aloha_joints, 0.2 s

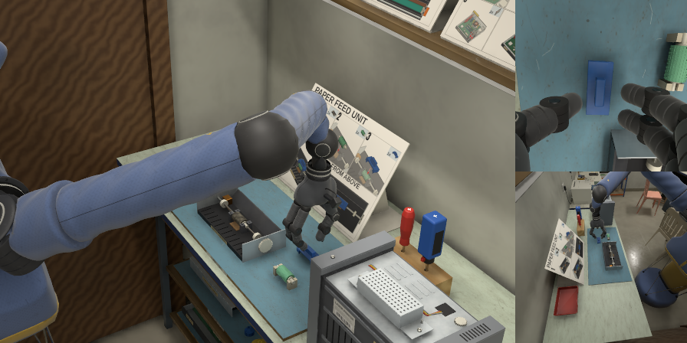R joints 127 40 -133 101 -72 27 -33, 760 -347 837, -8 0 -100, -99 7 8, 39, tips 0 -31 177, 15 30 178, -15 30 178. Torso joints 466. Camera -227 -1510 1971, 49 69 -53, 82 -58 0
[2.220, 0.706, -2.325, 1.758, -1.249, 0.476, -0.578, 0.25, 0.000, -0.031, 0.177, 0.015, 0.030, 0.178, -0.015, 0.030, 0.178, 0.466]

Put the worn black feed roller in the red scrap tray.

[2.249, 0.689, -2.299, 1.786, -1.268, 0.495, -0.537, 0.26, 0.000, -0.032, 0.177, 0.015, 0.031, 0.178, -0.015, 0.031, 0.178, 0.467]
